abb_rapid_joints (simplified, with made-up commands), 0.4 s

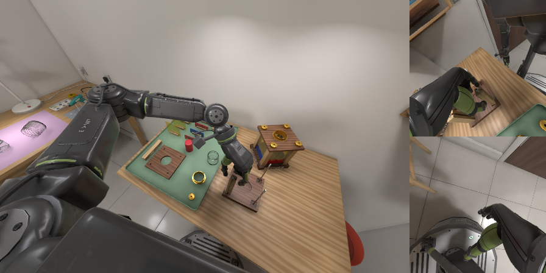R joints -36 14 -4 42 -94 8 -132, -63 -312 445, 37 52 -77, -37 -67 -64, 96, tips 15 -12 123, 21 106 124, 4 106 125, -13 107 122, -28 104 102. L joints 88 33 -95 111 117 -57 -39, 318 1 989, -16 0 -99, 33 94 -5, 25, tips 15 -19 124, 15 -75 126, 6 -43 74, -10 -40 66, -22 -39 59. Torso joints 456. Base. Head 19 48. Camera 95 25 1423, 63 22 -74, 32 -95 0
T_ROB_R: MoveAbsJ [-35.5,13.8,-4.4,41.7,-94.3,8.4,-131.7], v10, fine, tool0;
T_ROB_R: g_MoveTo 96.0;
T_ROB_R: Set_thumb [15.0,-12.0,123.1];
T_ROB_R: Set_index [21.1,105.7,124.2];
T_ROB_R: Set_middle [4.0,106.4,125.3];
T_ROB_R: Set_ring [-12.5,106.7,121.6];
T_ROB_R: Set_little [-28.1,104.4,102.2];
T_ROB_L: MoveAbsJ [87.9,33.0,-95.0,110.7,117.4,-56.5,-39.4], v10, fine, tool0;
T_ROB_L: g_MoveTo 25.0;
T_ROB_L: Set_thumb [15.3,-19.0,124.2];
T_ROB_L: Set_index [15.1,-74.8,125.6];
T_ROB_L: Set_middle [6.4,-43.2,74.0];
T_ROB_L: Set_ring [-10.2,-40.1,65.9];
T_ROB_L: Set_little [-21.7,-39.4,59.4];
Set_torso [455.6];
Set_base [0.0,0.0,0.0];
Set_head [18.8,48.0];

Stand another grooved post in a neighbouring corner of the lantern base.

T_ROB_R: MoveAbsJ [-35.5,13.8,-4.4,41.7,-94.2,8.4,-131.8], v10, fine, tool0;
T_ROB_R: Set_index [21.1,105.6,124.3];
T_ROB_R: Set_ring [-12.6,106.7,121.6];
T_ROB_L: MoveAbsJ [85.6,26.9,-91.9,102.8,122.8,-69.3,-55.9], v80, fine, tool0;
T_ROB_L: g_MoveTo 24.9;
T_ROB_L: Set_thumb [15.4,-18.4,124.2];
T_ROB_L: Set_index [15.1,-74.6,125.6];
T_ROB_L: Set_middle [6.4,-43.7,73.7];
T_ROB_L: Set_ring [-10.2,-39.9,66.0];
T_ROB_L: Set_little [-21.4,-39.4,59.5];
Set_base [0.1,-0.1,0.0];
